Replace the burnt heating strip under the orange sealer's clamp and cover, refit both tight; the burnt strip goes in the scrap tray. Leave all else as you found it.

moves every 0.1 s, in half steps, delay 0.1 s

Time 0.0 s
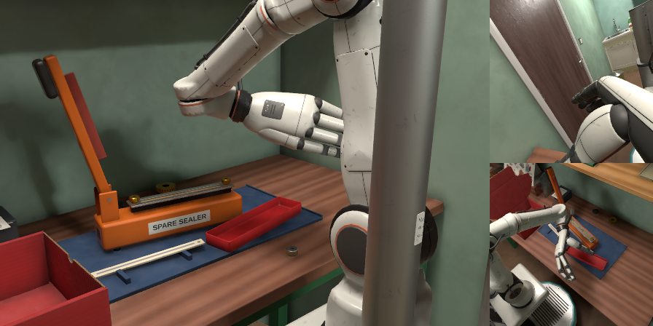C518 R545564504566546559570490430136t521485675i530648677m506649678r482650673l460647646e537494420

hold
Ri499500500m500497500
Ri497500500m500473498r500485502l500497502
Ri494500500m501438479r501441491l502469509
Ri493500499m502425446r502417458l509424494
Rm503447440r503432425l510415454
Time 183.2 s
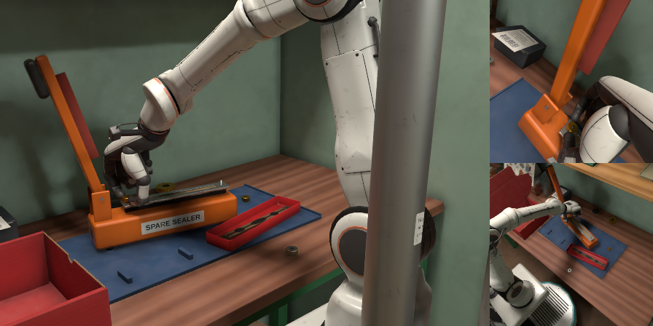C518 R434606502497600502428496570010t524544654i525589656m509562605r486557594l470555584e531495421

Ri501495500
Rt501503498i501496498m500500499r500500499l500500499
Rt501512495i501491495m500500496r500500496l500501497
Rt502519493i503485492m500499495l501501496
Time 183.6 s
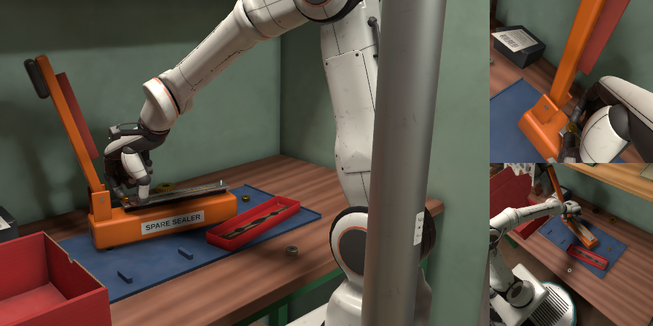C518 R434606502497600502428497570007t525545654i526584656m509562605r486557593l470555584e531495421

Rt502517493i503485492m500500495r500500496l501501496
Rt502518493i503484492m500500495r500500496l501501497
Rm500500496r500500496l501501497
R501498498500508500500m500500496r500501496l500501497
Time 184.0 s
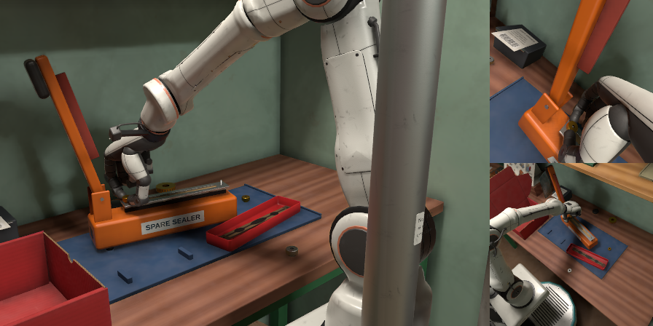C518 R434606502497600502428497570004t525547654i526584655m509562598r486557588l470557579e531495421

R501498498500522500500m500500496r499501496l500501497
R501498498500530500500m500500496r499501496l500501497
R501498498501532498500m500500496r499501496l500501497
R503498499501534498500
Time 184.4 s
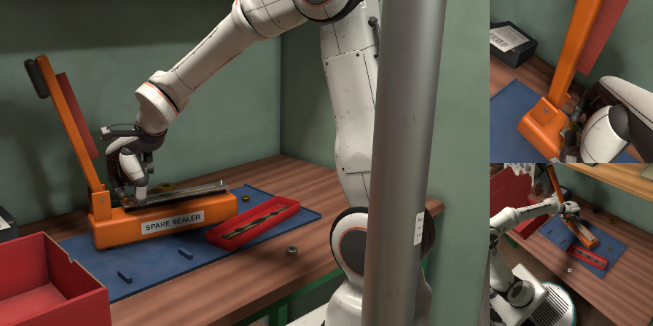C518 R434606502498600502441497581004t523547654i526584655m509562593r486558583l469559575e530495420

R503498499501536498500m500501497r500502498l500501498
R503498499500538500500
R503498499502536501500m500502499r500502499
R503498499503536499500
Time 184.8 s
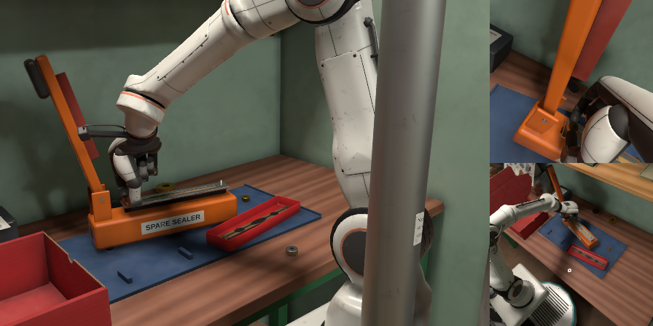C518 R434606502498600502462497592004t522547654i526584655m509563589r486560580l469560572e528495420

R503498499501536498500
R503498499501532498500
R503498499500524500500
R503498499500516500500t507517492r500501499
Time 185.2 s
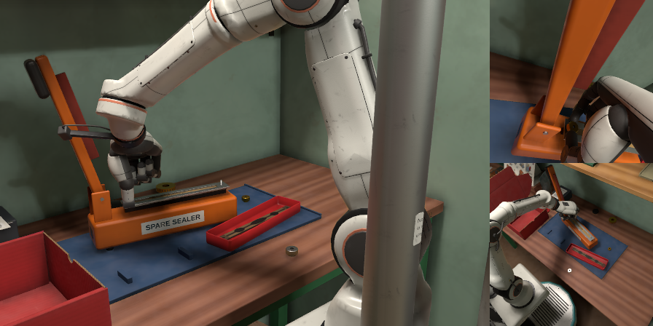C518 R434606502499600504489496599005t521547654i526584655m509564589r486561580l469560572e523497421

R503498499500512500500
R503498499500512500500
R503498499500512500500
R503498499500510500500
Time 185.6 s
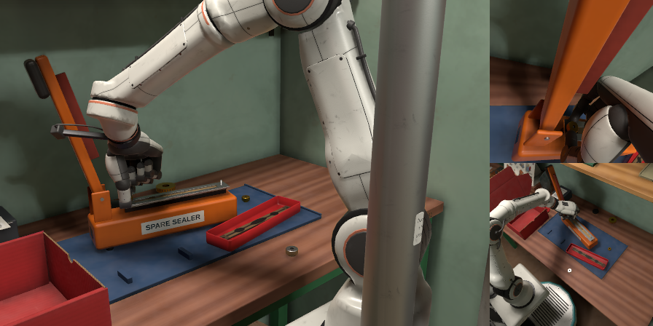C518 R435606502499600504497496600005t522547654i526584656m509564589r486561579l469560572e522498421

R503498499498506499500
hold
R503498499500502500500
hold
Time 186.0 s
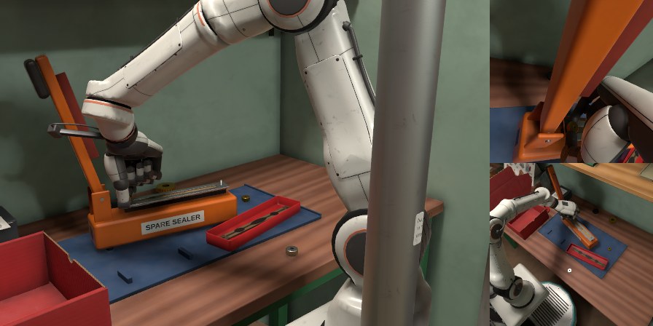C518 R435606502500600503501497600005t522547654i526584655m509564589r486561579l469560572e520498422

Rt507517493i502484493
hold
hold
Rt505511496i502490496
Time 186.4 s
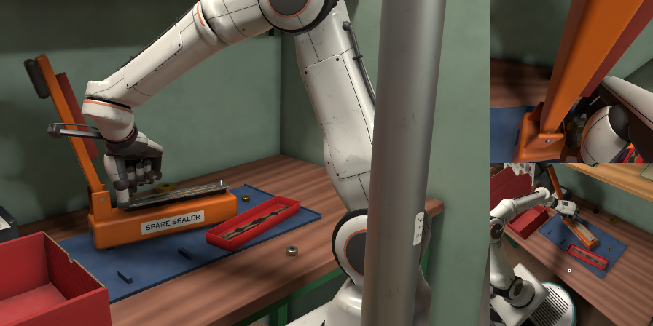C518 R434606502500600503502497600005t522547654i525584656m509564589r486561579l469560572e520498422

Rt500502499i500498499
R503498499t500499500i500501500
Rt500499500
Rt501498500i500502500
Ri500502500
Rt501493501i499507500m500499505r500498503l501498503
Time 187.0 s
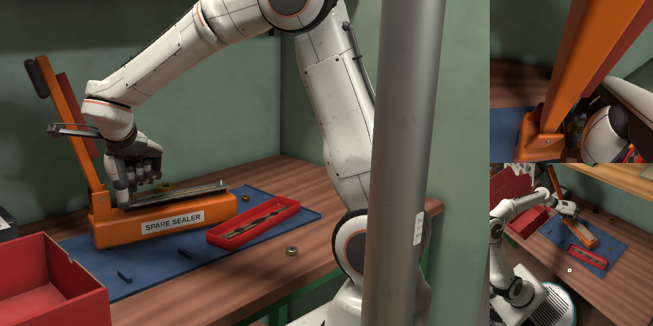C518 R434606502500600503502497600009t521545654i525586656m509564589r486561579l469560572e520498422

Rt502493501i499508500m500499508r500496505l500498505
Rt502493501m500500508r500497509l501497508
Rt502495500i499502500m500500508r500500506
Rt502497500i500499500m500499507r500500504l500500504
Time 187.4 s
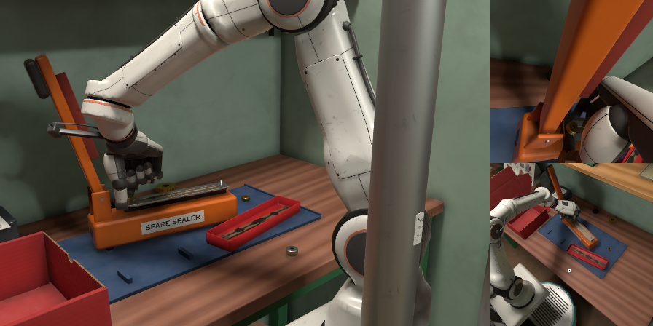C518 R435606502500600503502497600020t524537654i524594656m509563599r486558588l469556580e520498422

Rm500499506r500500503l500500502
R503492499r500500503l500500502
R503478499t501501501r500500503l501500502
R510464507500498500500t500503500r500500503l501500502
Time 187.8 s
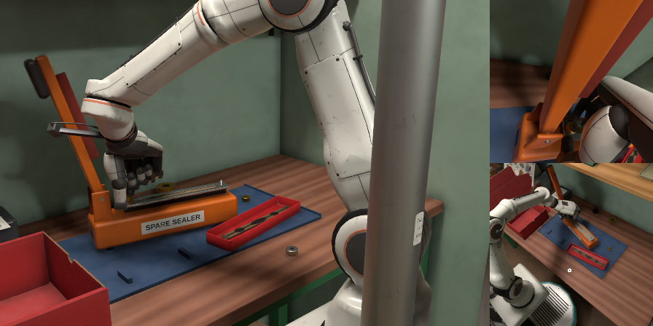C518 R435605502500600503502497600021t525536654i524593656m509562605r486558591l469556582e520498422

R531454523500496500500t499504500r500499502
R553458543500490500500l500499501
R571472556500484500500
R580488565500480500500
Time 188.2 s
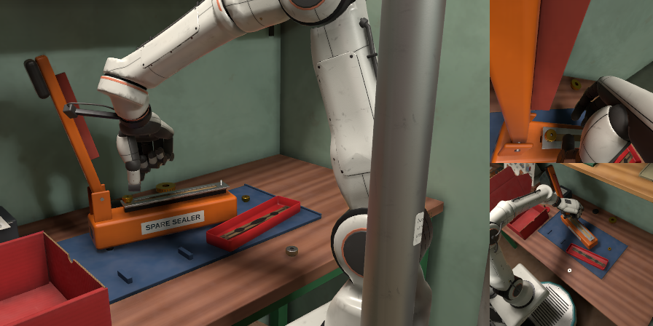C518 R445596510500600503494497600017t524540655i524593656m509562605r486557594l469556584e529495420

R583494567500480500500
R583498567502482501500l501500500
R581500566502482501500
R582502564502482501500
